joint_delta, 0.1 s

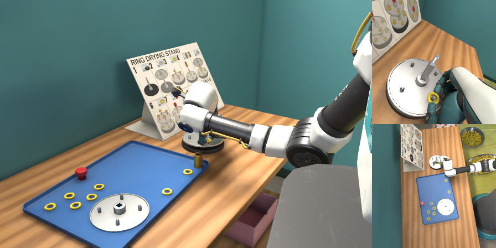R joints 18 27 80 -12 -95 103, 441 -525 29, 17 -6 -98, -31 -95 0, 11, tips 17 28 107, 18 64 108, 6 44 67, -10 42 60, -21 41 54. Torso joints 356. Base. Camera 137 380 502, 36 -85 -39, -92 -39 0

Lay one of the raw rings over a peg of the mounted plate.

R499497493498508503497t499502499i500497499m500500500r500500500l500500500 B500500500
